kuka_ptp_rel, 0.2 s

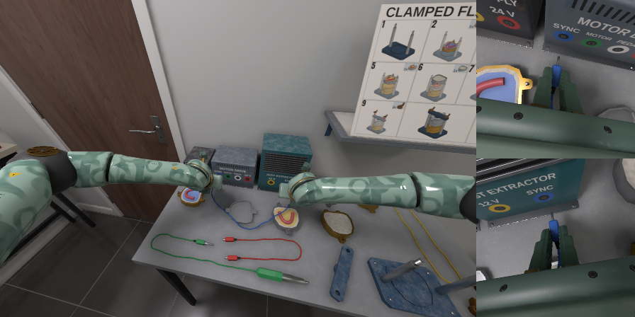R joints 90 33 -111 103 62 -79 -63, 555 -158 60, 58 -8 -81, -10 -99 2, 12. L joints 90 34 -110 98 59 -66 -81, 581 153 60, 58 -4 -81, -9 -100 -1, 12. Torso joints 348. Base. Camera 148 8 555, 77 8 -63, 10 -100 0

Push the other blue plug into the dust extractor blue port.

R: PTP_REL {A1 -0.21, A2 -1.42, A3 0.37, A4 -3.25, A5 0.85, A6 1.91, A7 -2.84}
R: GRIP(0.1)
L: PTP_REL {A1 -0.34, A2 -1.56, A3 0.26, A4 -3.73, A5 0.73, A6 1.92, A7 -2.43}
L: GRIP(0.1)
